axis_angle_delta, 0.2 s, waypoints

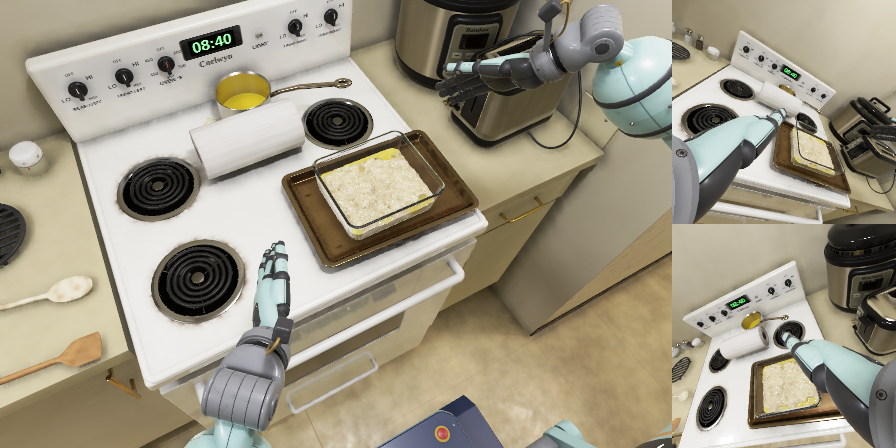R 632 -117 300, -8 81 -58, 85 -24 -46, 28, tips 56 104 75, 27 141 100, 5 153 102, -17 145 97. L 488 208 218, 10 -88 -47, -95 -22 21, 28, tips 55 -104 74, 26 -141 101, 5 -153 102, -17 -145 97. Camera 230 329 821, 48 -27 -84, -46 -89 2

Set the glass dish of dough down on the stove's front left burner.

right position: 0.3 -0.5 -1.4; rotation: 0.86 0.28 -0.42 8.3; gripper: 2.8; thumb: 0.0 0.0 0.0; index: 0.0 0.3 -0.3; middle: 0.0 0.0 0.0; ring: 0.0 0.0 0.0
left position: 3.2 -3.1 0.3; rotation: -0.72 0.64 0.27 9.1; gripper: 2.8; thumb: 0.0 0.0 0.0; index: 0.0 -0.3 -0.4; middle: 0.0 0.0 0.0; ring: 0.0 0.0 0.0
